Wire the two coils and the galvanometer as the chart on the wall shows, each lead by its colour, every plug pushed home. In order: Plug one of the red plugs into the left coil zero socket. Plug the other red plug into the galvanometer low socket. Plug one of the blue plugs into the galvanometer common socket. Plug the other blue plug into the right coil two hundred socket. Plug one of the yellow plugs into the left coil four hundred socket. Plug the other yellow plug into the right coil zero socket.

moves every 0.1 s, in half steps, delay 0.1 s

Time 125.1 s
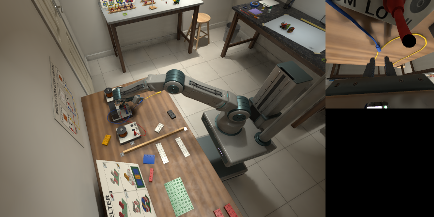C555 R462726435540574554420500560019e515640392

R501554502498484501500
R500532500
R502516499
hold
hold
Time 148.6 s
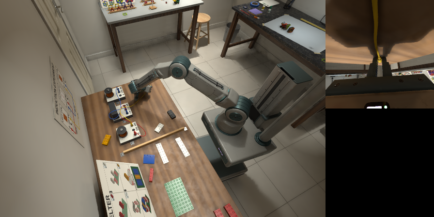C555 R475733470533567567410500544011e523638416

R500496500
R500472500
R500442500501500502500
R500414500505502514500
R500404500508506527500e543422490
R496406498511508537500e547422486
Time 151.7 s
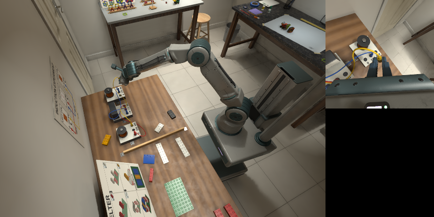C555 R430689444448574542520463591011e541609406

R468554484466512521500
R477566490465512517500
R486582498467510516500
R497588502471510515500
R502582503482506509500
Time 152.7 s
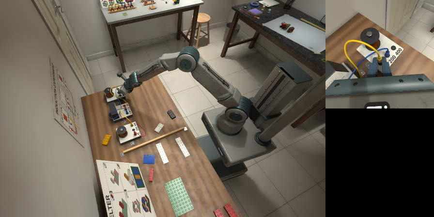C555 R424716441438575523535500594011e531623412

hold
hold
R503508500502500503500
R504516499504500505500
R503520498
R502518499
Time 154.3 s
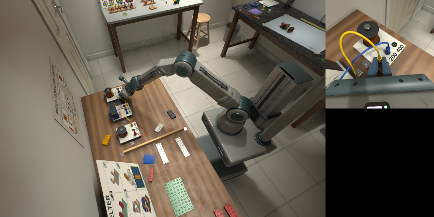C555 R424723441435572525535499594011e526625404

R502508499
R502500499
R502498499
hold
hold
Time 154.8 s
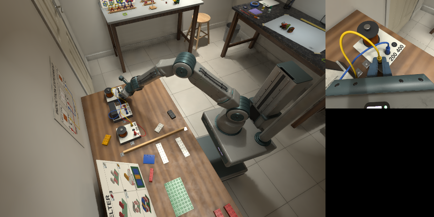C555 R424723441436572525535499593011e527625404

R503498500499500498515
hold
hold
hold
R509488495
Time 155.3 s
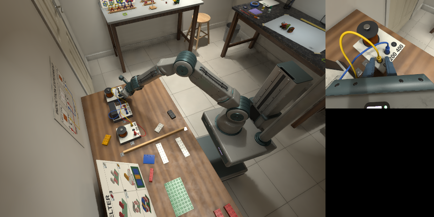C555 R424723441436573525535499594026e527625406

R529462488
R542430483
R544408481e565428506
R537398486e574434524
R530394490e576442533
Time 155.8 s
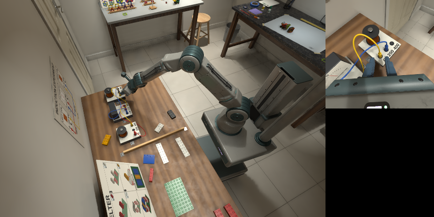C555 R431711438436573525535499594026e535614404

R525394490
R521398491
R521410491
R518426491
R514450495
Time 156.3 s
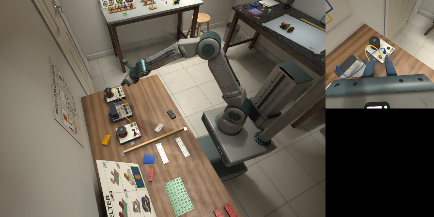C555 R438685436436573525536499593026e552602409

R506476498
hold
hold
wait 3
R500502503
hold
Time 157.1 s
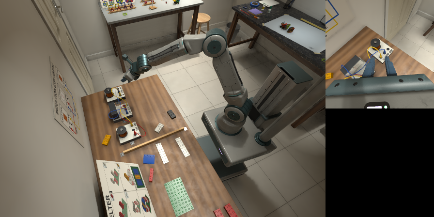C555 R439679435436573525536499593026e556599409

hold
hold
hold
hold
hold
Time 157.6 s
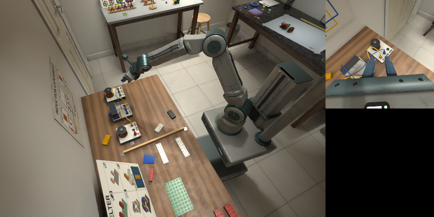C555 R439679436436573525536499593026e556599410

hold
hold
hold
hold
hold
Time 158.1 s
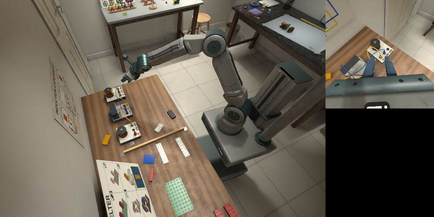C555 R439679436436573525536499593026e556599410

done
